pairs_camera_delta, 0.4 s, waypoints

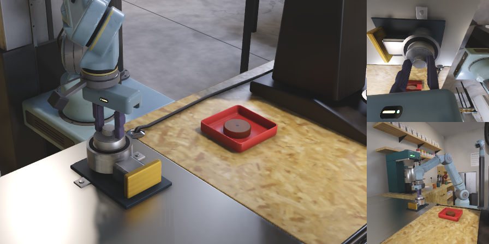R -150 5 1128, -3 86 51, -85 -29 44, 34. Camera 1597, 3 -86 -51

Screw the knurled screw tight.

position x=+3 y=+1 z=-2 grip=-18
